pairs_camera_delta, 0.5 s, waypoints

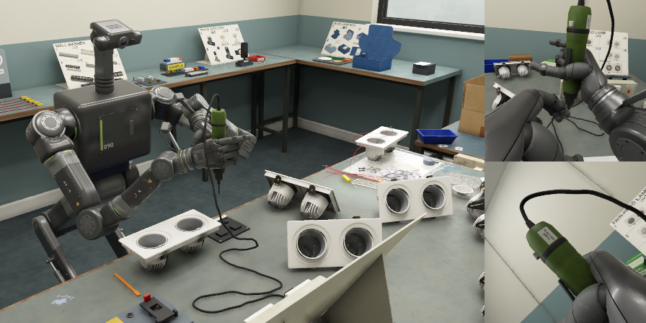R -4 -62 1353, 89 -30 34, 35 0 -94, 52, tips 16 1 124, 15 93 126, 6 43 77, -10 38 74, -24 39 69. L -119 0 1447, -25 90 -36, -83 -1 56, 57, tips 15 -10 125, 23 -82 125, 6 -83 125, -10 -40 66, -21 -39 60. Base. Camera 1572, 1 -93 -37

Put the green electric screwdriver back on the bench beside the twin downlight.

R: position x=+3 y=-3 z=+0 rotation rx=-0.1 ry=+0.0 rz=+0.4 grip=-12 thumb thumb_x=-5 thumb_y=+9 thumb_z=+2 index index_x=+0 index_y=-1 index_z=+0 middle middle_x=+1 middle_y=+1 middle_z=-15 ring ring_x=+0 ring_y=+3 ring_z=-21 little little_x=+2 little_y=+1 little_z=-18 | L: position x=+23 y=-51 z=-18 rotation rx=-16.4 ry=-13.2 rz=+4.9 grip=+1 thumb thumb_x=+0 thumb_y=+0 thumb_z=+0 index index_x=+0 index_y=+0 index_z=+0 middle middle_x=+0 middle_y=+0 middle_z=+0 ring ring_x=+0 ring_y=+0 ring_z=+0 little little_x=+0 little_y=+0 little_z=+0 | base forward=+0 left=+0 turn_left=+0.0
